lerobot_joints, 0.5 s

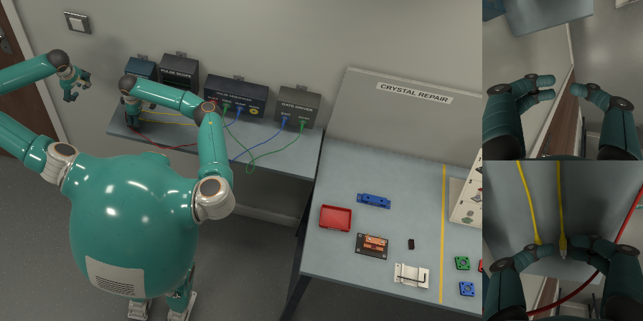R joints 97 5 -72 71 76 -87 -101, 432 165 15, 14 2 -99, -99 -10 -14, 22, tips 0 -20 129, 12 19 131, -12 19 130. L joints 69 101 -48 124 95 -78 30, 404 359 141, 27 0 -96, -93 25 -26, 19, tips 0 18 130, 12 -17 130, -12 -17 131. Torso joints 476. Base. Camera -661 -397 1650, 52 7 -85, 23 -97 6
{"right_j1.pos": 96.9, "right_j2.pos": 5.4, "right_j3.pos": -72.5, "right_j4.pos": 70.7, "right_j5.pos": 75.6, "right_j6.pos": -87.1, "right_j7.pos": -101.3, "right_grip.pos": 17, "right_thumb_x.pos": 0.0, "right_thumb_y.pos": -20.0, "right_thumb_z.pos": 129.4, "right_index_x.pos": 11.5, "right_index_y.pos": 18.8, "right_index_z.pos": 130.6, "right_middle_x.pos": -11.5, "right_middle_y.pos": 18.7, "right_middle_z.pos": 130.5, "left_j1.pos": 68.9, "left_j2.pos": 101.1, "left_j3.pos": -48.4, "left_j4.pos": 124.2, "left_j5.pos": 95.3, "left_j6.pos": -78.3, "left_j7.pos": 30.4, "left_grip.pos": 15, "left_thumb_x.pos": 0.0, "left_thumb_y.pos": 18.4, "left_thumb_z.pos": 129.6, "left_index_x.pos": 11.5, "left_index_y.pos": -17.5, "left_index_z.pos": 130.5, "left_middle_x.pos": -11.5, "left_middle_y.pos": -17.5, "left_middle_z.pos": 130.5, "t1.pos": 476.3, "forward.pos": 0.0, "left.pos": 0.0, "turn_left.pos": 0.0}

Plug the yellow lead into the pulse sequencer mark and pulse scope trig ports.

{"right_j1.pos": 95.9, "right_j2.pos": 4.3, "right_j3.pos": -72.1, "right_j4.pos": 68.1, "right_j5.pos": 77.3, "right_j6.pos": -87.6, "right_j7.pos": -103.2, "right_grip.pos": 17, "right_thumb_x.pos": 0.0, "right_thumb_y.pos": -20.1, "right_thumb_z.pos": 129.4, "right_index_x.pos": 11.5, "right_index_y.pos": 18.9, "right_index_z.pos": 130.5, "right_middle_x.pos": -11.5, "right_middle_y.pos": 18.8, "right_middle_z.pos": 130.4, "left_j1.pos": 68.9, "left_j2.pos": 101.2, "left_j3.pos": -48.4, "left_j4.pos": 124.2, "left_j5.pos": 95.3, "left_j6.pos": -78.3, "left_j7.pos": 30.4, "left_grip.pos": 14, "left_thumb_x.pos": 0.0, "left_thumb_y.pos": 17.9, "left_thumb_z.pos": 129.9, "left_index_x.pos": 11.5, "left_index_y.pos": -18.0, "left_index_z.pos": 130.7, "left_middle_x.pos": -11.5, "left_middle_y.pos": -17.5, "left_middle_z.pos": 131.0, "t1.pos": 476.3, "forward.pos": 0.0, "left.pos": 0.0, "turn_left.pos": 0.0}
